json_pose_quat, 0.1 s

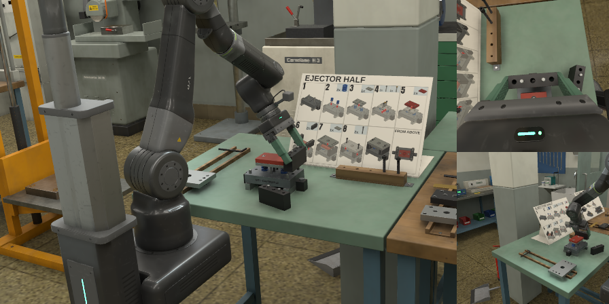R 463 -165 110, 2 -55 -83, -100 -4 0, 96. Base. Camera -932 -913 652, 78 54 -31, 55 -83 -8
{"arm": {"position": [0.463, -0.165, 0.110], "rotation": [0.199, 0.691, -0.663, 0.208], "gripper": 0.096}, "base": [0.000, 0.000, 0.000]}

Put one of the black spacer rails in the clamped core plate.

{"arm": {"position": [0.463, -0.163, 0.105], "rotation": [0.200, 0.691, -0.662, 0.208], "gripper": 0.086}}
